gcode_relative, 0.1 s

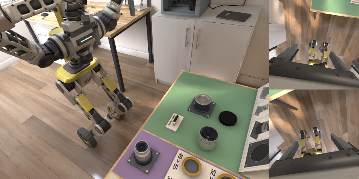R 315 -131 1055, 0 0 -100, 0 -100 0, 110. L 368 166 1120, 0 0 -100, 0 -100 0, 110. Base. Camera 894 -472 1376, -53 52 -66, 77 63 -12

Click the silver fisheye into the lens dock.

M100 (base) 7.4 0.0 -0.5
